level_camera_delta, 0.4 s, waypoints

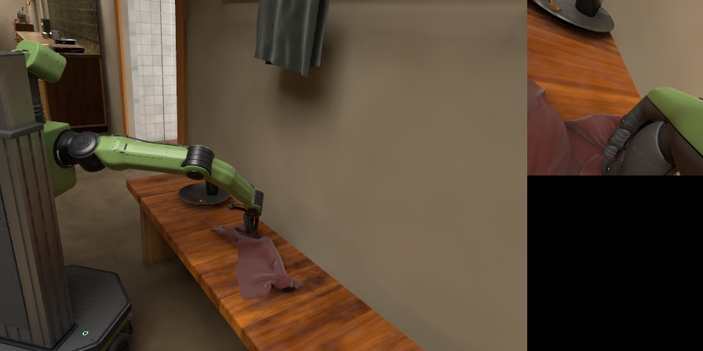R -9 775 1318, -2 100 3, 4 -2 100, 1, tips 17 42 122, 22 57 125, 4 58 125, -13 54 122. Camera 796, 3 37 93, 100 -7 0

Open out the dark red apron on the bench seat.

R498492499500495504499t500518493i498485494m501491496r500498499
